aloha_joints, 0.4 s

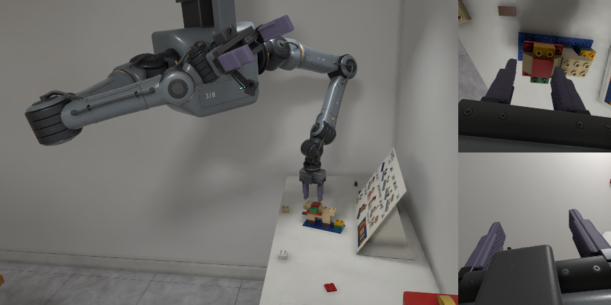R joints 69 68 -64 132 20 -60 85, 583 -264 808, 97 -3 23, 6 -93 -36, 94. L joints 33 75 -108 120 -21 -41 36, 129 343 124, 0 0 -100, 95 30 0, 50. Torso joints 612. Base. Camera 1076 -701 848, -78 53 -34, 59 80 -10
[0.577, 1.308, -1.879, 2.094, -0.371, -0.718, 0.635, 0.53, 1.210, 1.184, -1.116, 2.295, 0.342, -1.049, 1.481, 1.00, 0.612, 0.000, 0.000, 0.000]

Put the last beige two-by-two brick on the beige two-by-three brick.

[0.438, 1.314, -2.028, 2.117, 0.010, -0.780, -0.059, 0.53, 1.210, 1.184, -1.116, 2.295, 0.340, -1.049, 1.483, 1.00, 0.612, 0.000, 0.000, 0.000]
